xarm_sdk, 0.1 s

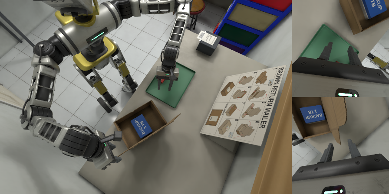R 576 -271 1110, 32 15 -93, 94 -18 30, 44. L 477 118 966, 27 -31 -91, -75 -66 0, 48. Base. Camera 646 -188 1702, -25 25 -94, 68 74 1
right.set_servo_cartesian([575.9, -270.8, 1110.5, 162.4, -11.3, 82.5])
right.set_gripper_position(341)
left.set_servo_cartesian([476.6, 118.2, 965.7, 179.8, -24.3, -48.9])
left.set_gripper_position(369)
base.move(0.0, 0.0, 0.0)

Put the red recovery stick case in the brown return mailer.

right.set_servo_cartesian([575.8, -270.9, 1110.6, 162.4, -11.3, 82.5])
left.set_servo_cartesian([439.7, 167.4, 955.3, 179.8, -23.7, -60.4])
base.move(0.2, 0.0, 0.0)
